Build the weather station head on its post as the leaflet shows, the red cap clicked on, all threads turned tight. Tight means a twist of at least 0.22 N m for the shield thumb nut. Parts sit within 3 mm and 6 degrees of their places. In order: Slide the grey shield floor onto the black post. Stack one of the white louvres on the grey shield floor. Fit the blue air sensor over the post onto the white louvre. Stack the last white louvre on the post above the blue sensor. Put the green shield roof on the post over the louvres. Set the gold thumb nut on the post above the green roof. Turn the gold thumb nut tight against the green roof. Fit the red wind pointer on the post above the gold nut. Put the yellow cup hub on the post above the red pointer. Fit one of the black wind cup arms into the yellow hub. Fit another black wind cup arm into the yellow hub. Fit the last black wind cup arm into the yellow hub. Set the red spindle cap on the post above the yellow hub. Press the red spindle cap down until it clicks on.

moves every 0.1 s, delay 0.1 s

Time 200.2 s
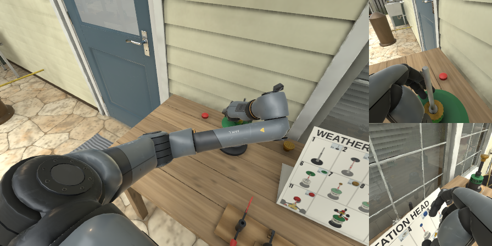C544 R646579293500582558599509488024t517518608i526574609m506544575r487540567e616576185 L556617380530588536584493446059t517492623i527418625m506417625r487460566e480596324 E536544

Lt500495500i500501500r500500501
Lt500490499i500504500m500504499r500500498
Lt500499500i500501500m500500501r500500499
Lt499500500i500499500m500499500r500500501
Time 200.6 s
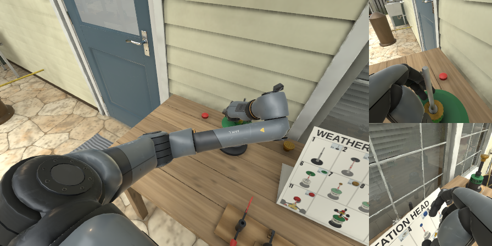C544 R646579293500582558599509488024t517518608i526574609m506544575r487540567e616576185 L556617380530588536584493446053t517489624i527419625m506419624r487460567e480596324 E536544

Lt500503500r500500501
Lr500500501
Lt500498500i500502500m500502500
L500502500499506502500t500496500m500502500
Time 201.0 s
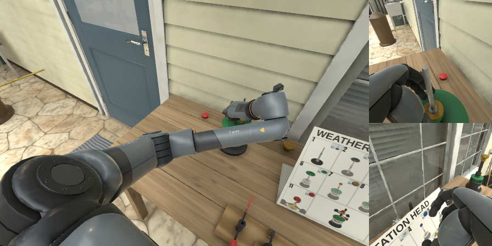C544 R646579293500582558599509488024t517518608i526574609m506544575r487540567e616576185 L556617380530588536584493446052t517487623i527420625m506419624r487460567e480596324 E536544

L500505501499512505500t500498500i500501500m500501500
L499506502499515506500t500496500i500502500m500502500
L499506502499514505500t500500501i500501500m500501500
L500504501500509503500t500500501
